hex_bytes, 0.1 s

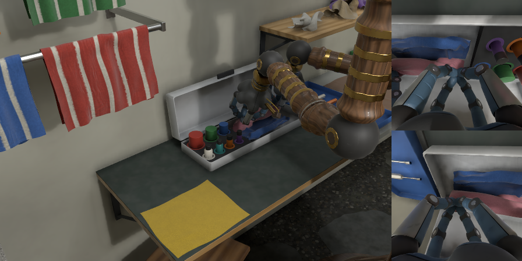R 295 676 1322, -9 87 49, -98 -16 10, 7, tips 0 -15 177, 8 -4 178, -2 11 180, -12 -3 180. L 147 679 1210, -23 88 42, -18 38 -91, 5, tips 0 13 175, 11 2 173, -2 -12 173, -11 -2 174. Base. Camera 1541, -2 52 86, 100 5 0

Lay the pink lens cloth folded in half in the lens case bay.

8317D37FC800800800FFF800800800800800800800800800800800800831834801800800800FFF800800800800800800800800800800800800800800800
